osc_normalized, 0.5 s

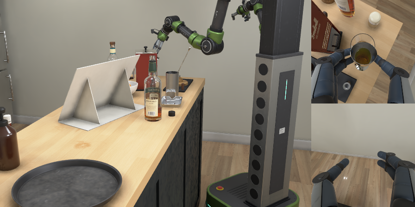R 570 -394 1286, 70 -47 -54, -57 -82 -1, 67, tips 0 -43 145, 12 42 146, -12 42 146. L 600 342 1108, 21 44 -87, 90 -44 0, 44, tips 0 31 145, 12 -31 146, -12 -28 146. Base. Camera -1418 1664 1491, 80 -53 -29, -55 -83 -1

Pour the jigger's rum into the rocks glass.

[0.000, 0.000, 0.000, 0.000, 0.000, 0.000, -0.07, 0.000, 0.000, 0.000, 0.000, 0.000, 0.000, 0.000, 0.000, 0.000, 0.002, 0.000, -0.017, -0.432, 0.203, -0.002, 0.54, 0.000, 0.000, 0.000, 0.000, 0.000, 0.000, 0.000, 0.000, 0.000, 0.000, 0.000, 0.000]
